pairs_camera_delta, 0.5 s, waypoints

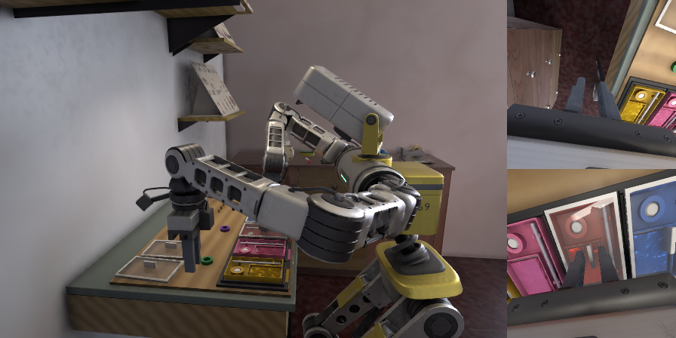R 37 182 1048, -12 96 26, 15 -24 96, 23. L -122 188 663, 2 97 24, 15 -24 96, 22. Base. Camera 479, -2 -97 -24

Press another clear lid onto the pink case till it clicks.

R: position x=+0 y=-15 z=-3 rotation rx=+0.0 ry=-0.1 rz=+0.1 grip=-1 | L: position x=-6 y=-2 z=+14 rotation rx=+0.3 ry=-0.2 rz=+0.7 | base forward=+0 left=+0 turn_left=+0.0
